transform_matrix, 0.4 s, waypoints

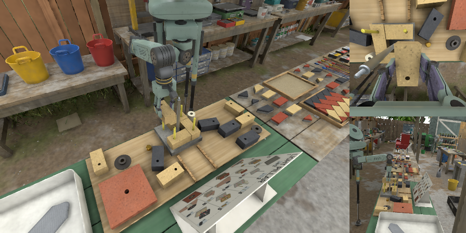R 763 -154 224, 1 0 -100, 40 -91 0, 54. Base. Camera 1303 -182 715, -70 9 -70, 12 99 1
matrix: 0.914 0.405 0.010 0.763 0.405 -0.914 0.004 -0.154 0.011 0.001 -1.000 0.224; gripper: 0.054
base: 0.000 0.000 0.000

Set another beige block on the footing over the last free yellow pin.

matrix: 0.909 0.417 -0.002 0.759 0.417 -0.909 -0.004 -0.149 -0.004 0.003 -1.000 0.137; gripper: 0.044
